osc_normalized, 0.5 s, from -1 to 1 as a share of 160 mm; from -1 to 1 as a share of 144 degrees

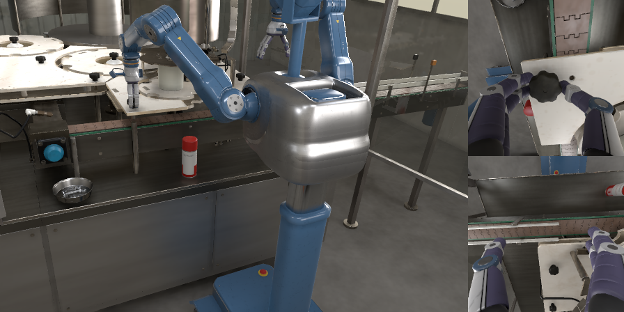R 548 -224 492, 0 0 -100, 0 100 0, 126, tips 0 -75 146, 12 74 147, -12 74 147. L 555 422 328, 0 0 -100, 99 -16 0, 38, tips 0 28 144, 12 -28 146, -12 -27 146. Camera -998 793 905, 78 -43 -46, -45 -89 7

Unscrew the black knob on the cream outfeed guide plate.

[0.000, 0.000, 0.000, 0.000, 0.000, 0.000, -1.00, 0.000, 0.000, 0.000, 0.000, 0.000, 0.000, 0.000, 0.000, 0.000, 0.001, 0.000, -0.003, 0.000, 0.000, 0.004, 0.32, 0.000, 0.288, 0.148, 0.000, -0.246, 0.094, 0.000, -0.247, 0.100]
